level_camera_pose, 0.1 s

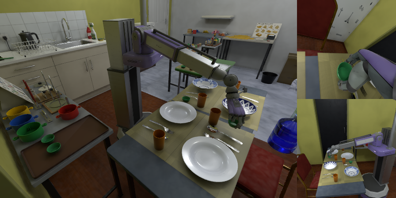R 458 549 612, 0 100 0, 6 0 -100, 49, tips 14 13 122, 24 78 123, 6 77 123, -8 28 64, -17 31 56. Base. Camera 609, -1 53 85, 100 3 0
R615637403500600500506500400049t500500500i500500500m500500500r500500500l500500500 B500500500

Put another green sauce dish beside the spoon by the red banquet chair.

R617646403500600500507500400034t500516497i499491499m500491497r500500499l501500501
